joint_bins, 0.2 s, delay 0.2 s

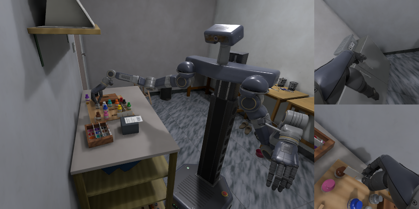R joints 76 74 -51 43 68 -65 -28, 483 -703 123, 7 -2 -100, 95 -30 7, 0, tips 15 40 123, 23 51 126, 6 52 125, -10 40 58, -21 40 53. L joints 99 37 -42 129 56 -99 -5, 341 418 172, 20 4 -98, -96 -17 -20, 96, tips 15 12 123, 21 -106 124, 4 -106 125, -13 -107 122, -28 -104 102. Torso joints 519. Base. Camera 975 439 680, -63 -64 -44, -72 69 3

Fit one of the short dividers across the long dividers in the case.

119 127 114 161 83 111 218 0 128 128 128 128 128 128 128 128 128 128 128 128 128 128 128 128 128 128 128 128 128 128 255 128 128 128 128 128 128 128 128 128 128 128 128 128 128 128 128 128 128 128
